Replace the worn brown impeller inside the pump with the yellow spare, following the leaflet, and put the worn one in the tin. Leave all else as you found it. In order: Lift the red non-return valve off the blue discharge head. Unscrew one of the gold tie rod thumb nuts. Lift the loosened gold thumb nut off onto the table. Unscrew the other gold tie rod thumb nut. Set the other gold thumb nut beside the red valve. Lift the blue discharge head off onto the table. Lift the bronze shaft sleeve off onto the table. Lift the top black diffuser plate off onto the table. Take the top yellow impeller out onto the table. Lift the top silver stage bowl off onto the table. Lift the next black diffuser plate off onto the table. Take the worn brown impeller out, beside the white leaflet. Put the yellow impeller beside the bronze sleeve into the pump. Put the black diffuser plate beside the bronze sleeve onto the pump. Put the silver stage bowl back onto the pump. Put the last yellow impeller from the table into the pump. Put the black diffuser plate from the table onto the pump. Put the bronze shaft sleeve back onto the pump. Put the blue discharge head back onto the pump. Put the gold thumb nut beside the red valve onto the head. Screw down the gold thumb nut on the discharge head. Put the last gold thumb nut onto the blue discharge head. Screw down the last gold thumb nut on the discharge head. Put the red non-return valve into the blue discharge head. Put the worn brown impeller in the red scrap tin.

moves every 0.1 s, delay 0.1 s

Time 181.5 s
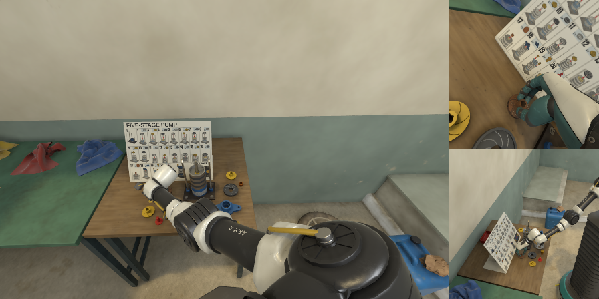C541 R429686390500600500456500590012t514534624i524561624m506562625r490543556l478541551e484610306 E458541

R501499498
hold
Rt502513496i499494498m500494497
Rt500501500i500499500m500499500
Rt500498500i500502500m500502500
Rt500496500i500504500m500504500
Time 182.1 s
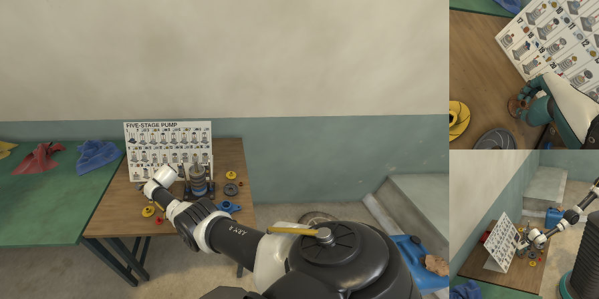C541 R429686390500600500456500590015t514532624i524562625m506563625r490543556l478541551e484610306 E458541

Rt500490500i500510500m500509500r500499502l500499501
Rt501489500i500512501m500510501r500499504l500499503
Ri499506501m500506501
Rt501494500m500501500r500499506l501499506
R500493499t500499500m500499500l501500504
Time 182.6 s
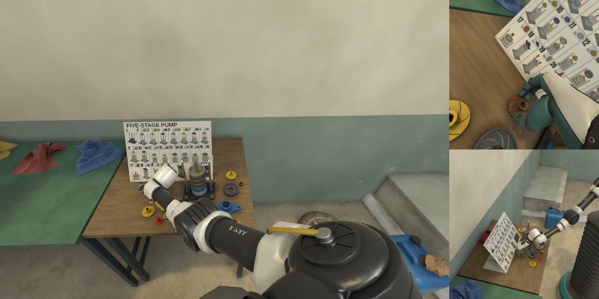C541 R429686390500600500456500590037t515521624i524573625m506573625r490541560l478540554e484610306 E458541

R500483499t500501500r500499505
R502475496r500500502l500500502
R507473490500498500500r500500502
R512474485500496499500
R515475482500495499500
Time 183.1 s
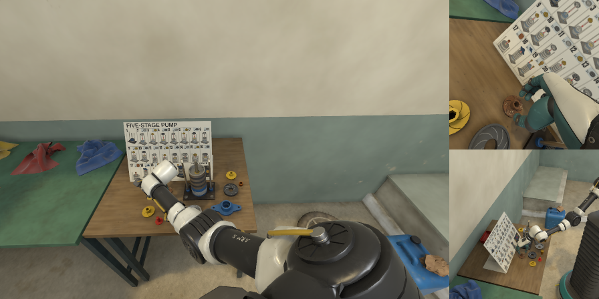C541 R431677388500600500454500589035t515521624i523572625m506572625r490540565l478540559e487616302 E458541

R521477476500494500500l501499501
R527480470500493500500
R533483464500492500500
R536485460500492500500
R540487459499492500500
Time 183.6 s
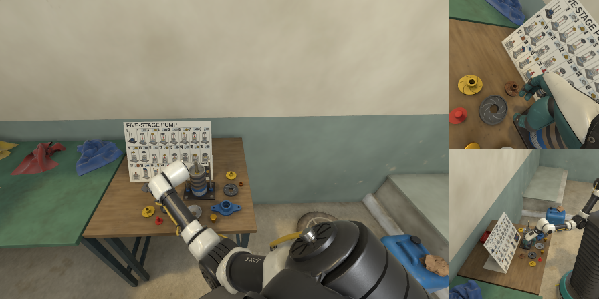C541 R444668374500600501444499583035t515521624i523572625m506572625r490540566l479539560e498629289 E458541

R543489460499492500500
R546490466499492500500
R550492472500493499500
R555492482500493499500
R557494490500494500500
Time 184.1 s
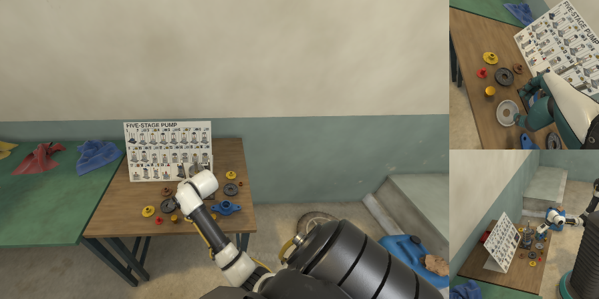C541 R466663357500600501434500575035t515521624i523572625m506572625r490540566l479539560e520639276 E458541

R556495500499495500500
R554496507499496500500
R551496513500497500500
R547498516500497500500
R546499520500497500500
